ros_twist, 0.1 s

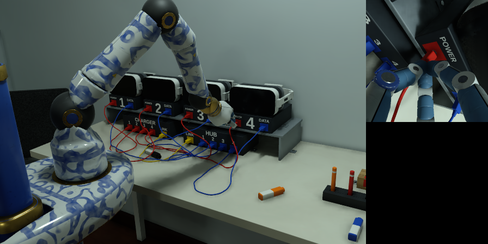R 646 -140 137, 81 0 -59, 30 -86 41, 0, tips 0 -7 149, 5 3 149, -7 1 149. Base. Camera -521 -792 612, 75 57 -33, 58 -81 -6

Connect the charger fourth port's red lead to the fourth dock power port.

twist: {linear: {x: 0.012, y: 0.003, z: 0.004}, angular: {x: 0.02, y: -0.02, z: -0.02}}
gripper: {position: 0.011}
thumb: {thumb_x: 0.000, thumb_y: 0.000, thumb_z: 0.000}
index: {index_x: 0.000, index_y: 0.000, index_z: 0.000}
middle: {middle_x: 0.000, middle_y: 0.000, middle_z: 0.000}
cmd_vel: {linear: {x: 0.000, y: 0.000}, angular: {z: 0.00}}
